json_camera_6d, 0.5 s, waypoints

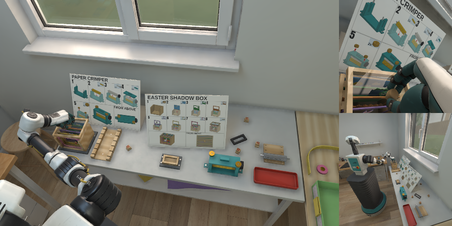R -532 59 1335, 20 53 83, 63 -71 30, 13, tips 14 32 124, 24 59 125, 6 61 125, -10 43 56, -22 41 51. Base. Camera 1202, -7 -63 -78
{"arm": {"position": [-0.532, 0.059, 1.335], "rotation": [-0.747, -0.464, 0.476, 0.635, -0.712, 0.301], "gripper": 0.013, "thumb": [0.014, 0.032, 0.124], "index": [0.024, 0.059, 0.125], "middle": [0.006, 0.061, 0.125], "ring": [-0.010, 0.043, 0.056], "little": [-0.022, 0.041, 0.051]}, "base": [0.000, 0.000, 0.000]}

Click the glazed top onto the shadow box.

{"arm": {"position": [-0.543, 0.064, 1.345], "rotation": [-0.714, -0.477, 0.512, 0.659, -0.704, 0.263], "gripper": 0.000, "thumb": [0.015, 0.052, 0.117], "index": [0.022, 0.051, 0.122], "middle": [0.006, 0.051, 0.120], "ring": [-0.010, 0.042, 0.056], "little": [-0.021, 0.041, 0.051]}, "base": [0.000, 0.000, 0.001]}
